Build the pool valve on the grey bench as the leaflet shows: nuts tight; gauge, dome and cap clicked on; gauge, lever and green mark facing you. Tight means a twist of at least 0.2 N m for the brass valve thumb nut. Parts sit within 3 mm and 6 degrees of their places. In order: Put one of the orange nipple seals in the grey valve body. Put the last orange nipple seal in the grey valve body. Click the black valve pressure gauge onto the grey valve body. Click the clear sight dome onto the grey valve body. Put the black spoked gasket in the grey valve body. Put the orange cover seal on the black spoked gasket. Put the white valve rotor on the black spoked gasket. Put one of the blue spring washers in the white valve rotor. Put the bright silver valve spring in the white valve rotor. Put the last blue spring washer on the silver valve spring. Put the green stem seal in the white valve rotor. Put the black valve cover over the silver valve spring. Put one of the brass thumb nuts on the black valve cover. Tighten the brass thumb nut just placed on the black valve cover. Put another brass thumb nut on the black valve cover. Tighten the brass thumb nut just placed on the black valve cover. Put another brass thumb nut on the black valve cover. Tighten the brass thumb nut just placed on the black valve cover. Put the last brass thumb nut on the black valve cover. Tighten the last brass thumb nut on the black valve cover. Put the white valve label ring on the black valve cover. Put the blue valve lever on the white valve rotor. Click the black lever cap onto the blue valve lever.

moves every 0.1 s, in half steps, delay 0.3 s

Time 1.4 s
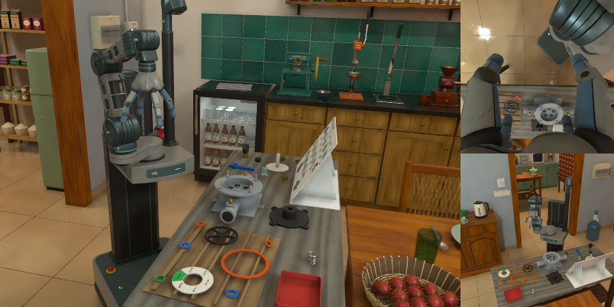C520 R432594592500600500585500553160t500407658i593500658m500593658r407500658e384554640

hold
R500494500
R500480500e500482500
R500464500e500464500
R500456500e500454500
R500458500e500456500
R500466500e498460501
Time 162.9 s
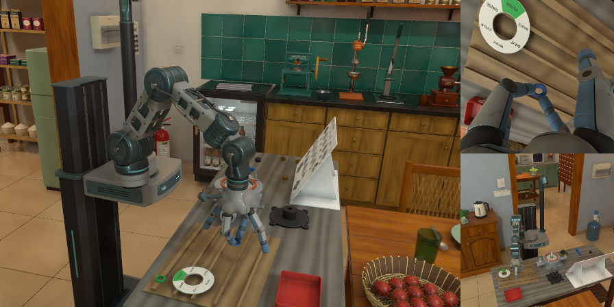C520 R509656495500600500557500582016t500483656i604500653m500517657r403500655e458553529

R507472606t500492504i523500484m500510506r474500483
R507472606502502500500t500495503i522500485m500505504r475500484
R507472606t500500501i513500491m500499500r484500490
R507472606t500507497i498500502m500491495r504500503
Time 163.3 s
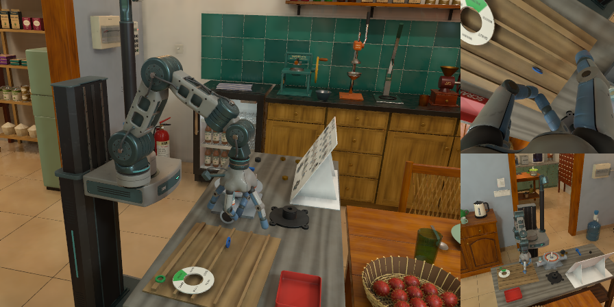C520 R511649520500600500557500582000t500489653i601500654m500507652r402500655e453547540

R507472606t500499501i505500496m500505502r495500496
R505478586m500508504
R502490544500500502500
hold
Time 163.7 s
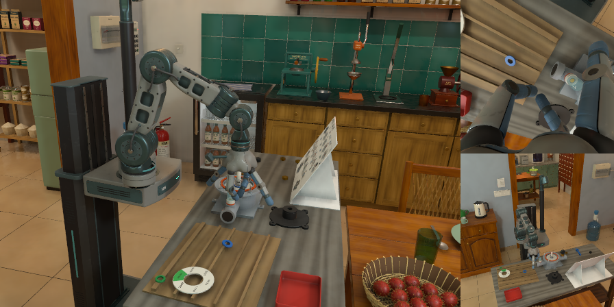C520 R512643543500600500558500581000t500489654i617500644m500507653r384500645e450543548

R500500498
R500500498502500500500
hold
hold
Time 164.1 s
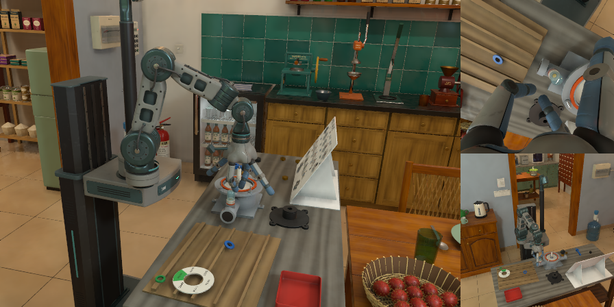C520 R513641551499600500558501581013t500484657i624500638m500516657r377500639e449542552

R498506488t500491500m500509500
R494516472500498500500t500484500m500516500
R488530446500490500500
R487542426500482500500
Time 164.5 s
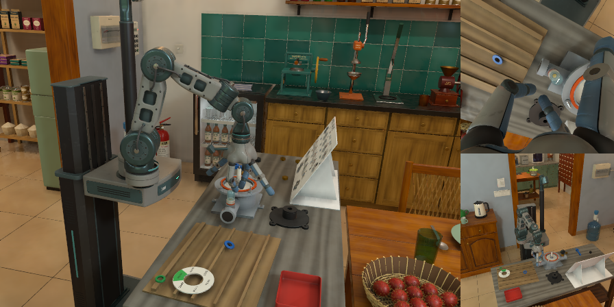C520 R513641551499600500558500581014t500484657i624500638m500516657r376500639e449542551

R483550416500476500500
R483554412500472498500
R483552418498474498500
R485548426498478498500
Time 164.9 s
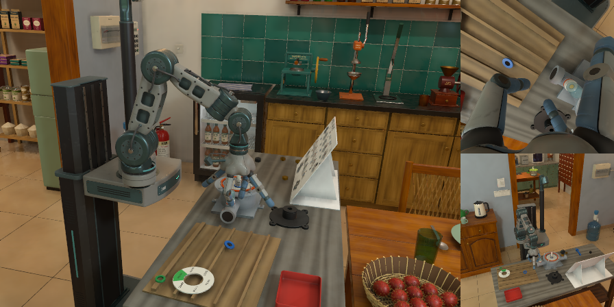C520 R510648539499600501551500586044t500468657i624500638m500531657r376500639e450544548

R489542440498484498500
R492536454500490500500
R494526474
R498518488498498500500
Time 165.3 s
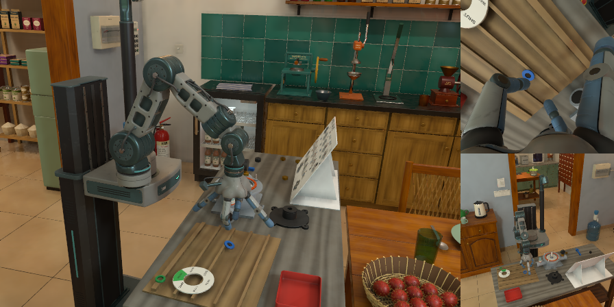C520 R507659522500600500534500594045t500468657i624500638m500532657r376500639e454547541

hold
R500502500
hold
hold
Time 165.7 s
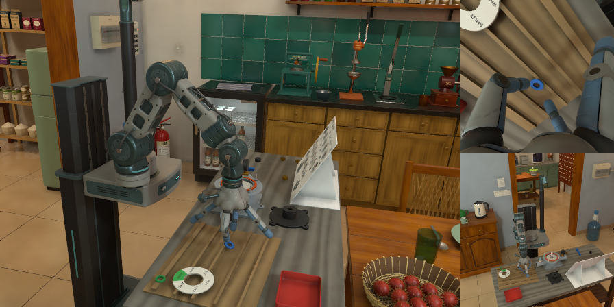C520 R506664517499600500531500595045t500468657i624500638m500532657r376500639e457550537

hold
R500512500500502498500
R500526498
R498536498
R500538500
R500532500
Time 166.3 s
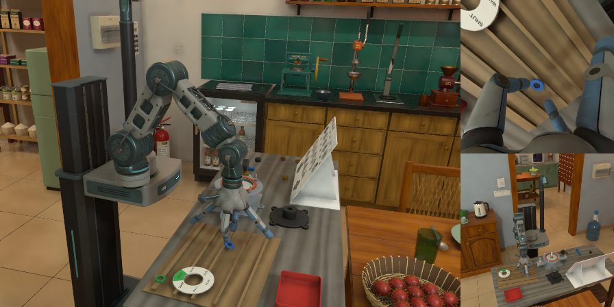C520 R506665517500600500531500595045t500468657i624500638m500532657r376500638e457550537

R500520500
R500508500
hold
hold
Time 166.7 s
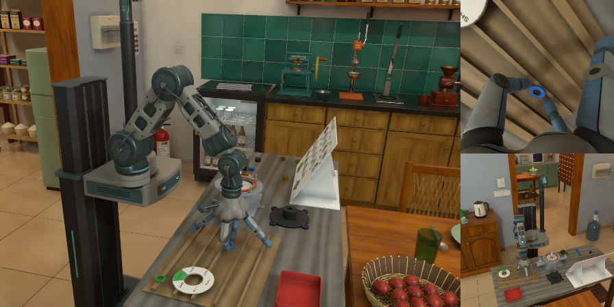C520 R506673517500600500531500595045t500468657i624500638m500532657r376500638e462553535

Rt500500501
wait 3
Rt500501500m500498501
Rt500503501
hold
Rm500498501
Rm500498500
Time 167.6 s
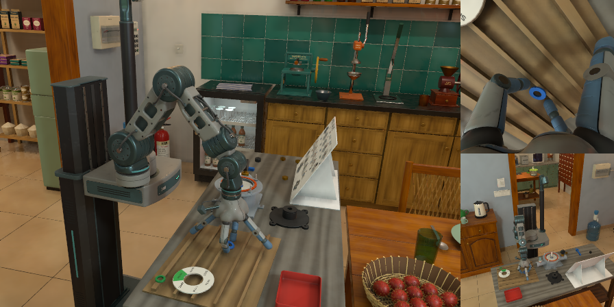C520 R506674517500600500532500595045t500468658i624500638m500532657r376500638e462554535

Rm500498500
Rm500498500
hold
Rm500499501
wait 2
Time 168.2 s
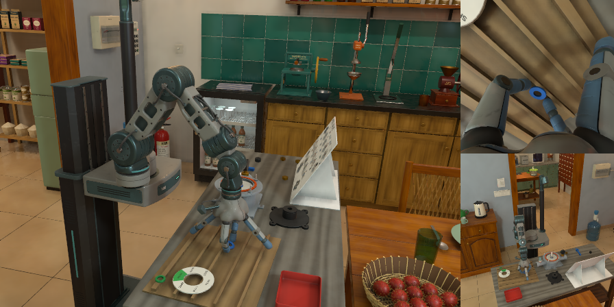C520 R506673517500600500532500595039t500471659i624500638m500528659r376500638e462554535

Rt500501500
Rm500501501
Rt500502501
R498504500
R498502500
hold
Rt500499500
R500504502m500501500
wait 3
R500502500
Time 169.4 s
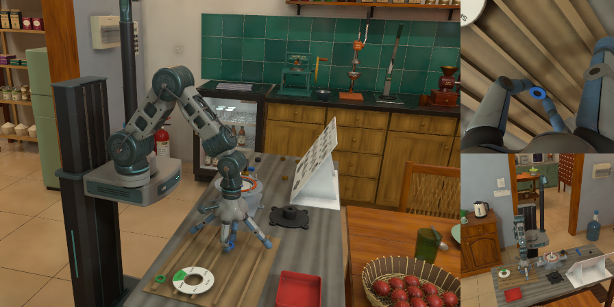C520 R506673517501600500532500595037t500472659i624500638m500528659r376500638e462554535

R500500500
hold
Rt500501500
hold
Rt500502500
R498502500t500502501
R498504500
R500504502
Rt500501500m500499500
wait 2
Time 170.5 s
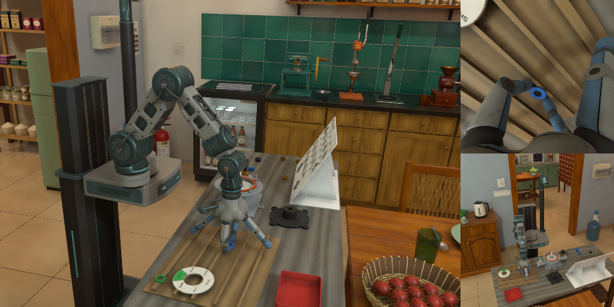C520 R506673516501600500532500595036t500474660i624500638m500529659r376500638e462553535

Rt500509497m500490498
hold
R500504502t500508498m500491498
Rt500506498m500493497
Rt500509496i497500502m500488495r502500502
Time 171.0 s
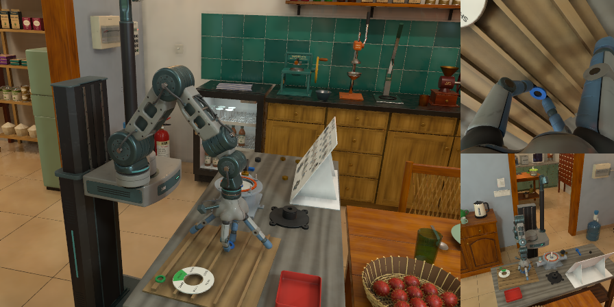C520 R506673517500600499532500595029t500478659i624500638m500526659r376500639e462554535

Rt500512494i493500506m500483492r506500505
Rr507500506
Ri493500505m500483492r507500506
Ri493500505r507500505
Ri493500505r507500505
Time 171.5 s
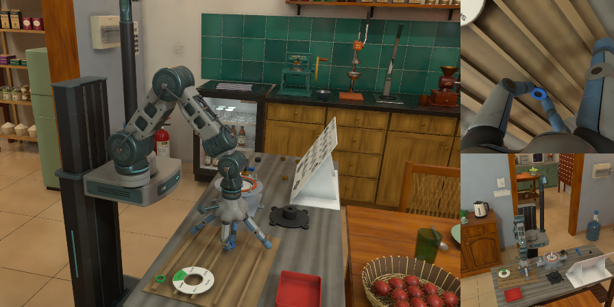C520 R506673517500600500531500595027t500479658i621500640m500525659r378500640e462554535

Ri493500505r507500505
Ri493500505r507500505
Rt500510495i493500504r507500505
Ri493500504
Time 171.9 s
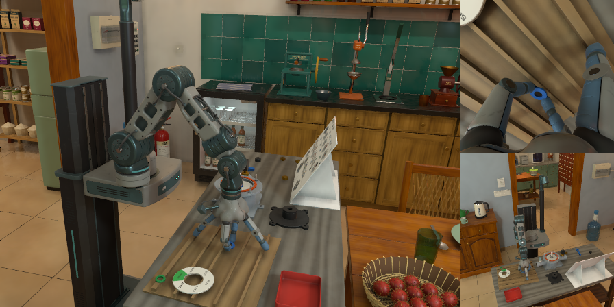C520 R506673517501600500531500595026t500480658i613500647m500525659r387500647e462554535

Ri492500504r502500501
Ri492500504r498500499
hold
Rr501500500
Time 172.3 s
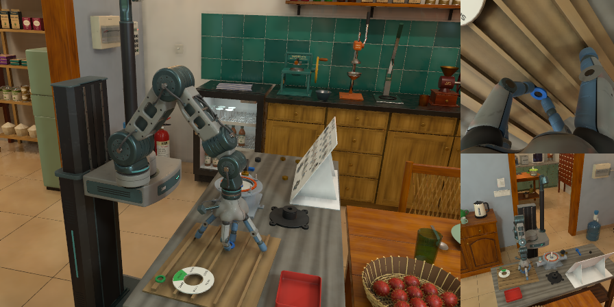C520 R506673517501600500532500595026t500479658i605500652m500525658r393500652e462554535

R500492500m500483492r500500499
R500478500
R500466500t500508497m500486494r504500502
R502464500t500506497r508500504
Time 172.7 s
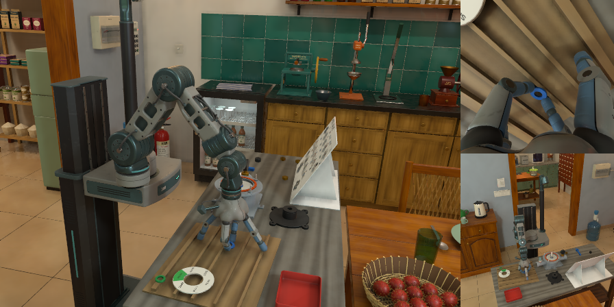C520 R506673517501600500532500595026t500479658i598500655m500525658r392500651e462554535

R502476500m500489495
Rt500506497m500488494r507500504
Rm500487494
hold
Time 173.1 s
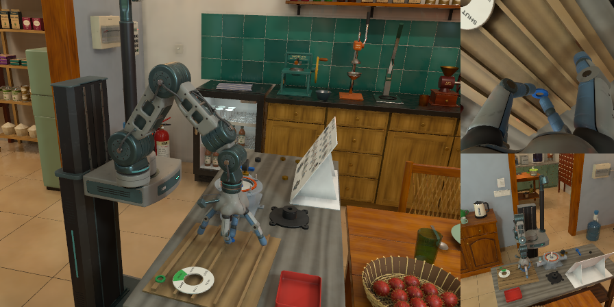C520 R506667517501600500532500595018t500483656i598500656m500520657r395500652e459551536

Rm500486493
R492500502
R476500508
R450500516
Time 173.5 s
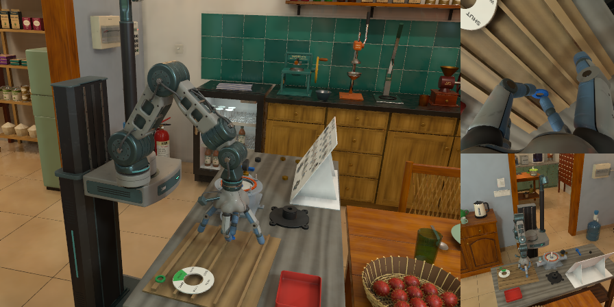C520 R506666517500600500532500595018t500484656i598500656m500521657r402500656e458551536

R424500525
R408502529
R408502531
R420506525e438490511
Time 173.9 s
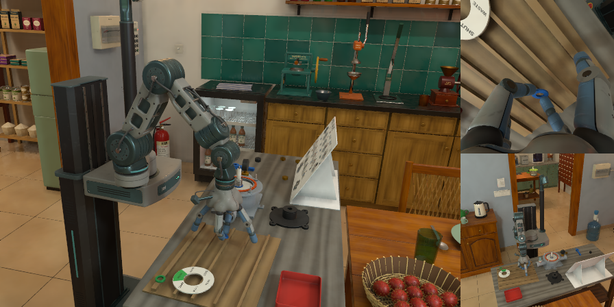C520 R499667519501600500532500595018t500484656i598500656m500521657r402500656e454549537

R438514519e456500506
R460518514e482508500
R484520506e498508496
R496516502
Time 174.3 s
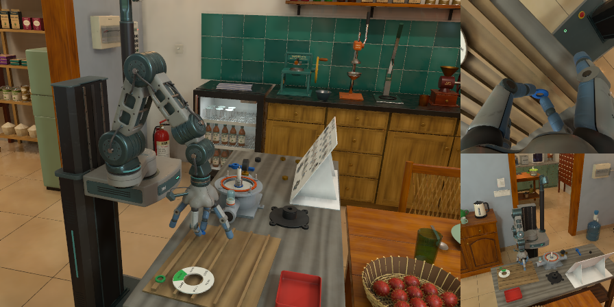C520 R483667524501600499532500595018t500484656i598500656m500521657r402500656e441545541

hold
hold
Rt500504498m500490495
R502500500t500502500m500497499
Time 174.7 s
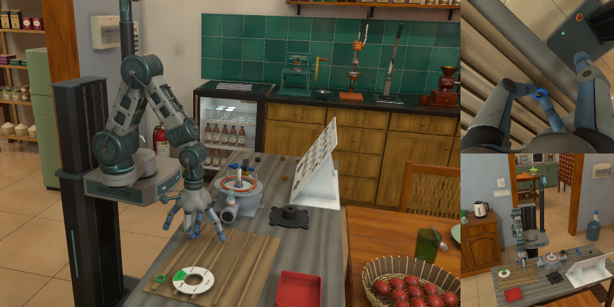C520 R477671526501600500531500595018t500483656i598500656m500520657r402500656e439546540

Rt500499500m500501500
Rt500497500m500504500
Rt500495499m500506500
Rt500489500i513500493m500511500r487500493
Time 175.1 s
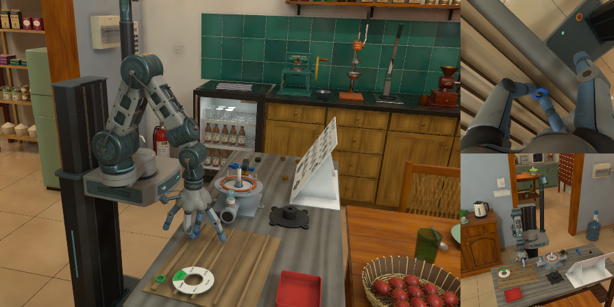C520 R477671526500600500532500595019t500482657i598500656m500520657r402500656e439546540

Rt500490501i518500489m500510501r482500489
Ri520500488m500505501r482500488
Rt500497501i516500489r486500490
Ri510500492r489500491
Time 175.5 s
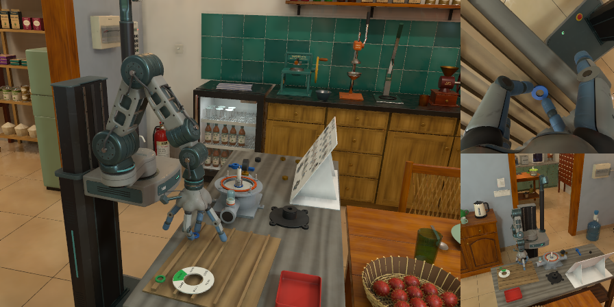C520 R477671526500600500532500595034t500475656i602500653m500528657r397500654e439546540

Ri506500495
R500496500
R500490500i502500498r498500498
R500486500
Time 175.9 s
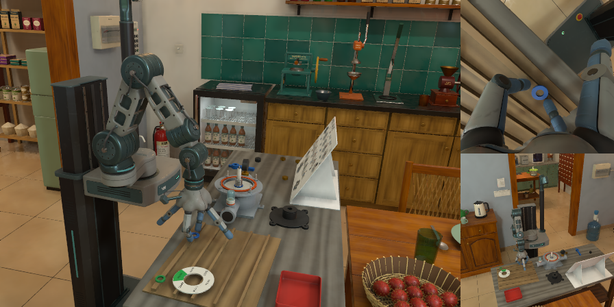C520 R477671526500600500532500595042t500470657i621500641m500531658r379500641e439546540

R500484500i501500499r499500499
R498488500
hold
hold
